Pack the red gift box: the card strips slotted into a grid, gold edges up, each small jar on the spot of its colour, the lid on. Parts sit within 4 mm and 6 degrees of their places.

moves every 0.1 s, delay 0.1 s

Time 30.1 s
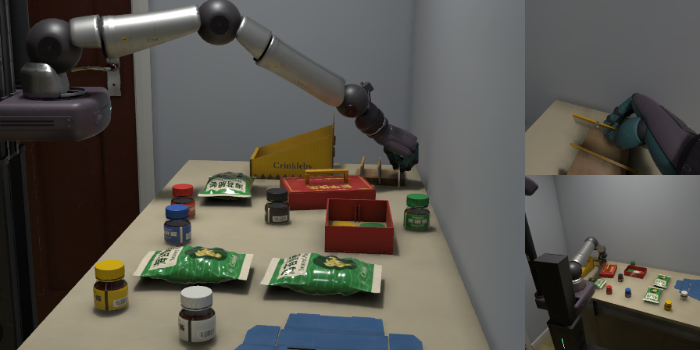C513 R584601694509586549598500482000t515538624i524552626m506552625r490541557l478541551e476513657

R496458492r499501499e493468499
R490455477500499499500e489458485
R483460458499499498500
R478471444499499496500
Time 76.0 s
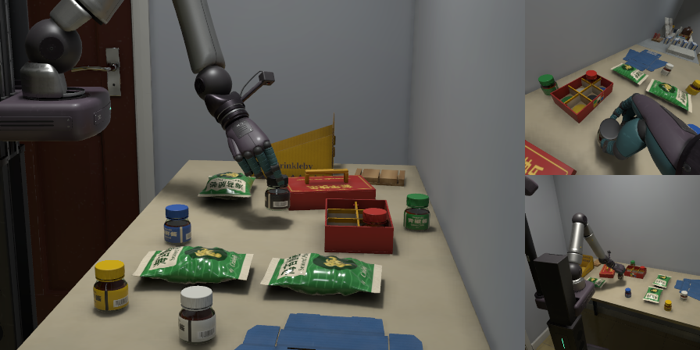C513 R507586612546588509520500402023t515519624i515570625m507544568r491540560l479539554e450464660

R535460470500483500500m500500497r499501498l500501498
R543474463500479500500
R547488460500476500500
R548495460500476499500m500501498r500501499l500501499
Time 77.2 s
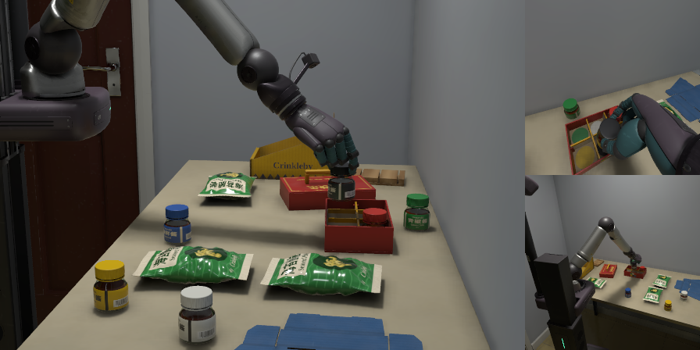C513 R537577589535589530564500423023t515519624i516571625m507545563r490542556l478542551e441467610

hold
hold
hold
R499498502
hold
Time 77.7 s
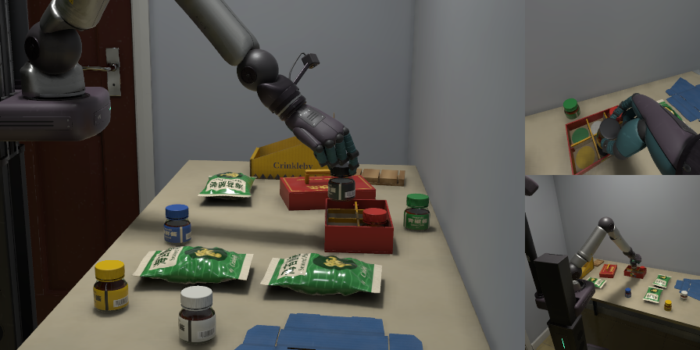C513 R537577589536588530564500423023t515519624i516571625m507545563r490542556l478542551e441468610

hold
hold
hold
R499501499
R500504499t503515497r500501500
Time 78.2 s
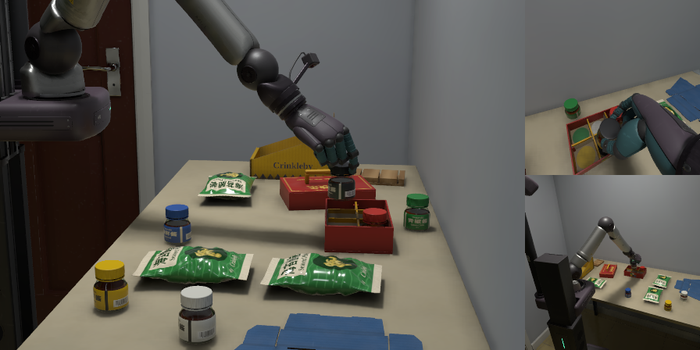C513 R537577589536588530564500423023t515519624i516571625m507545563r490542556l478542551e441467611

R500511499
R500518499
R500525500
R499528500
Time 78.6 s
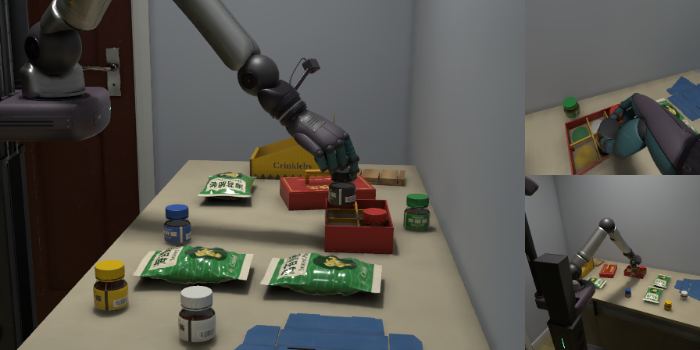C513 R537581589536588530564500423023t516519624i516571625m507545563r490543556l478542551e444471608

R499528500
R499525500
R499520500
R499513501
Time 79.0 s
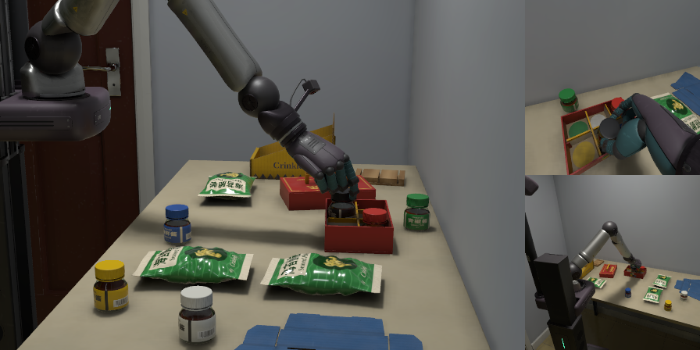C513 R537590589536588530564500423023t516519624i516571625m507545563r490543556l478542551e447476606

R499508501
R499504501
R499502500
hold
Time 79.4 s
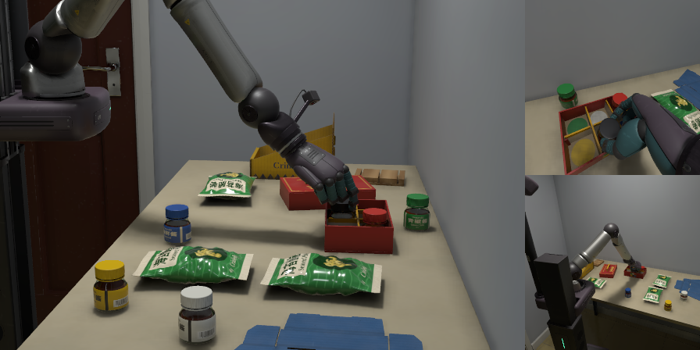C513 R537594589536588530564500423023t516519624i516571625m507545563r490543556l478542551e449479605

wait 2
Rt500511498i501488497
R499498500t500504499i500496499
R499496500t500499500i500501500
R499492500t500497500i500503500
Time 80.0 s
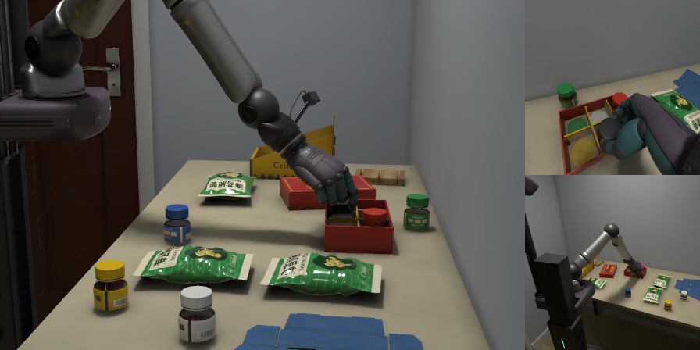C513 R537595589536588530564500423024t516519624i515571625m507545563r490543556l478542551e449479605

R499485501t500495500i500505500
R500478501t499488500i500514500m500499505r500498503l500498504
R507471504500502500500i500512500m500499506r500497504l500499503
R516468507501504499500t499495500m500500506r500498506l501498506
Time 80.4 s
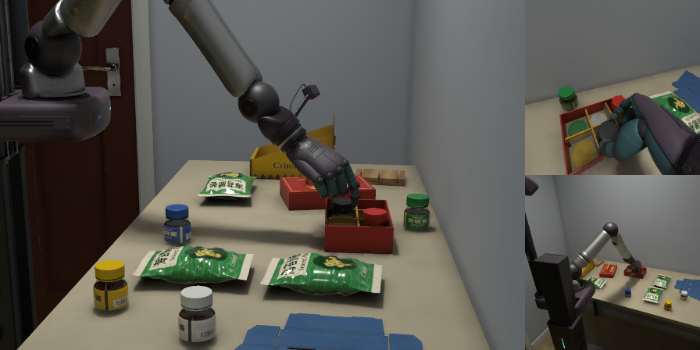C513 R537590589536588530564500423034t516513624i515578625m507544564r490542557l478541551e447476606

R530473513501508499500m500500506l501500503
R541481517501511499500t500502500m500500505r500500502l500500503
R549489520500513499500m500500504r500500502l500500502
R552494521500513498500r500500502
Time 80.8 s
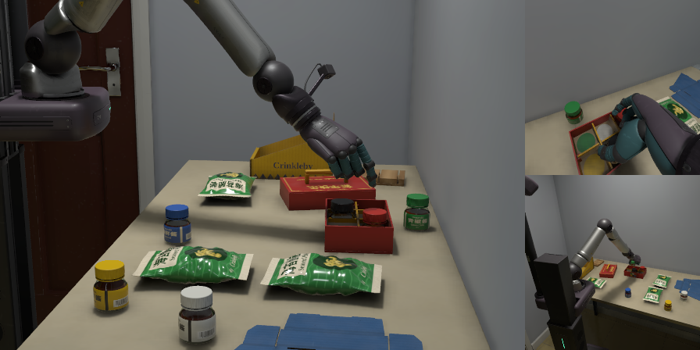C513 R548581593539588528556501417042t515508624i515586625m507544573r490540562l478540557e456474626

R553499522500514498500
R552503521500513498500r500500502l500500501
R545508520500512498500
R536512516500509498500
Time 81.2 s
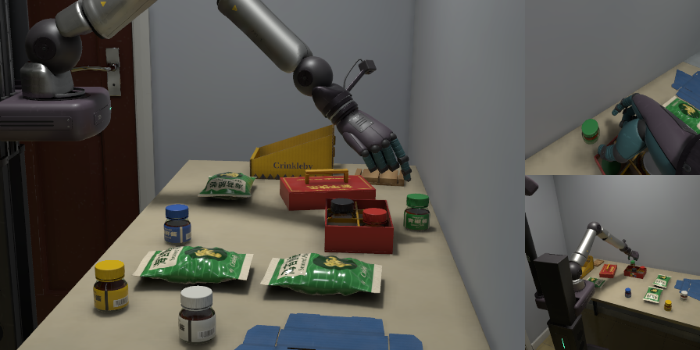C513 R565581598544587522544501410041t515508624i515586625m507544574r490540565l478540558e466484645

R522514511500506499500l501499501
R511513505
R503509502
hold
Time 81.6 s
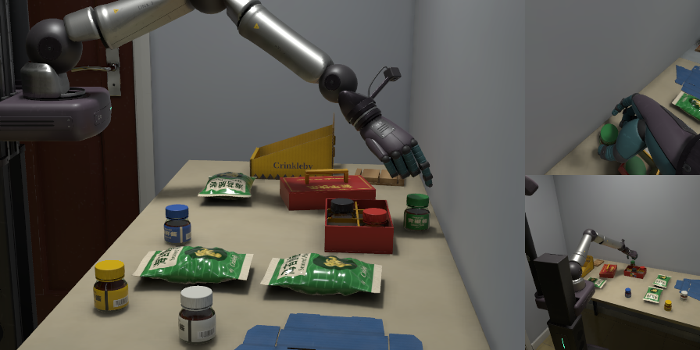C513 R575585603547586519536500407041t515508624i515586625m507544574r490540566l479539560e472498657

R499501499
hold
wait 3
R499499498
hold
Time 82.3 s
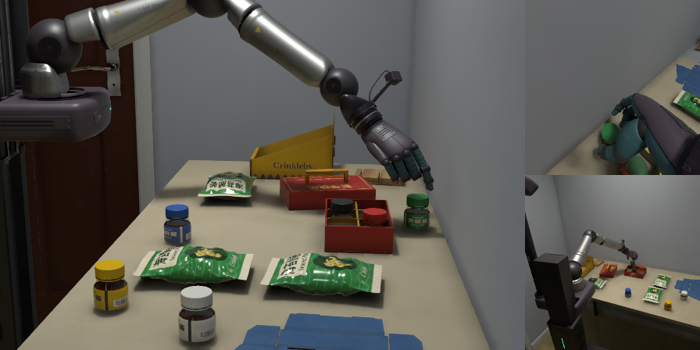C513 R575587603547586518536500407041t515508624i515586625m507544574r490540566l479539560e472499657

R499499498
hold
hold
hold
R499507498t500505500i500495500
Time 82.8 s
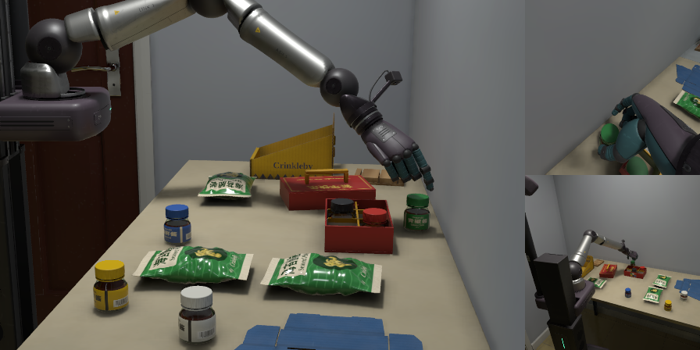C513 R575587603547586518536500407041t515508624i515586625m507544574r490540566l479539560e472499657

R499515497499501499500
R498521497i500495500
R499521498t500504500i500495500
R499515499500500500500i500495500
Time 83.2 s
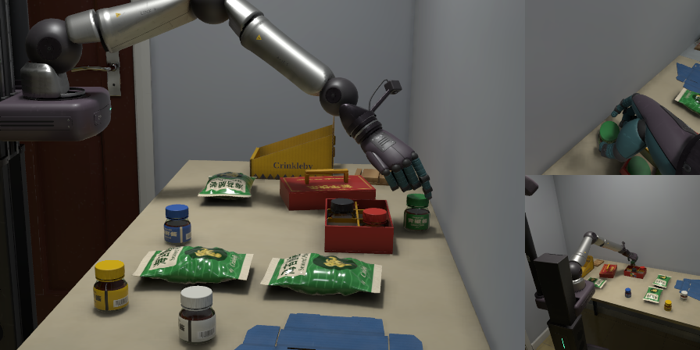C513 R575592602548586517535499406034t515513624i515580625m507544574r490540566l479539560e473503657

R499510499t500503500i500495500
Rt500504500i500495500
Rt500504500i500495500
Rt500504500i500495500
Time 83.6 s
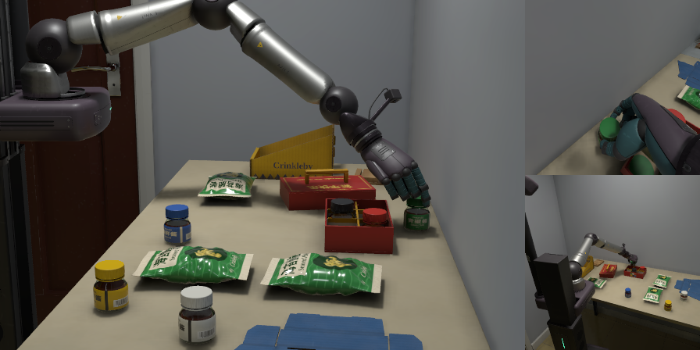C513 R575595602548586517535499406026t515518624i515574625m507544574r490540566l479539560e474506657

Rt500504500i500501500
Rt500502500i500497500
Rt500507499i501492499m500500499r500500499l500500498
Rt501512498i502485497m500500497r500500497l500500497
R499498499t501514497i502485496l501500497
R499493499t501515497i501484496m500500497r500500497l501500497
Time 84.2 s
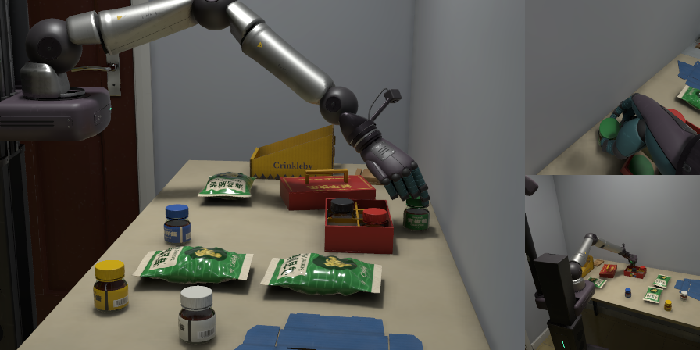C513 R575595602547586517535500406023t515520624i516571625m507544572r490540564l479539558e474506657

R499486500m500500497r500500497
R499473500m500500497l500500498
R497461500500499500500i502486497m500500497r500500497l500500498
R488450499500495500500
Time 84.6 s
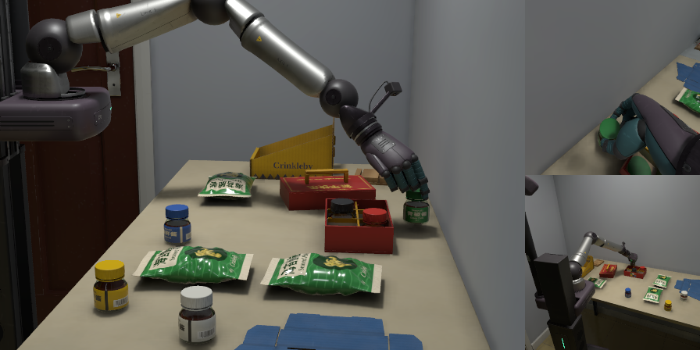C513 R575588602547586518536499407023t515520624i514571625m507544568r491540560l479539554e473500657

R476447498501490500500m500500497r500501497l500501498
R462460498501485500500
R454477499501481500500i502485497m500500497r499501498l500501498
R455492501500480500500
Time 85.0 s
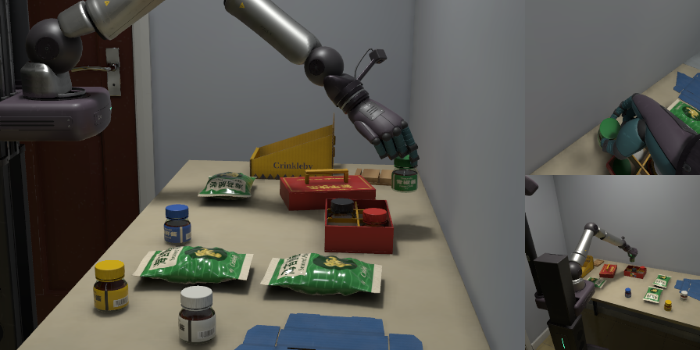C513 R566575601545586523546500411023t515520624i515571625m507544565r491541558l479540552e466484649

R463499502500482500500
R474504502500487500500m500501499r500502499l500501499
R484507502500492500500
R492506501
